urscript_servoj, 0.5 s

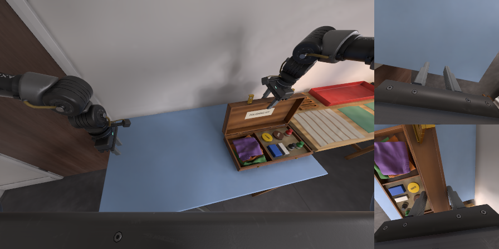R joints 114 41 -127 81 -65 18 28, 612 -410 214, 12 3 -99, 97 20 12, 50. L joints 113 45 -126 135 -65 -2 96, 385 302 152, 0 0 -100, -98 -20 0, 36. Torso joints 737. Base. Head 0 52. Camera 126 0 647, 62 0 -78, 0 -100 0
servoj([1.9877, 0.7132, -2.2207, 1.4054, -1.1401, 0.3142, 0.4834]) # right
rq_move(140) # right
servoj([1.9692, 0.7860, -2.2003, 2.3603, -1.1327, -0.0363, 1.6805]) # left
rq_move(171) # left
set_torso([0.737])
set_base([0.000, 0.000, 0.0000])
set_head([-0.0015, 0.9013])

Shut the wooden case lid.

servoj([2.0358, 0.8444, -2.1920, 1.6093, -1.1322, 0.2043, 0.5473]) # right
rq_move(141) # right
servoj([1.9695, 0.7857, -2.2001, 2.3610, -1.1330, -0.0365, 1.6816]) # left
set_base([0.000, 0.000, -0.0004])
set_head([-0.0001, 0.9010])
